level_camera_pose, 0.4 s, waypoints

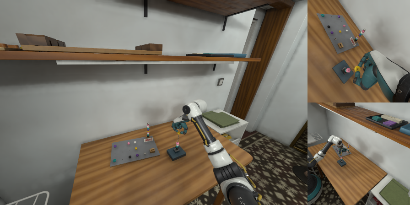R 176 449 549, 12 99 -11, -71 16 69, 6, tips 18 31 107, 18 61 108, 7 43 68, -10 41 60, -21 40 55. Base. Camera 628, 1 40 92, 100 -3 0
R544612387512599489429516569006t500500500i500500500m500500500r500500500l500500500 B500500500

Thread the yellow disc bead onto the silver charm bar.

R544614387512599489429516569004t500501499i500496498l500499500
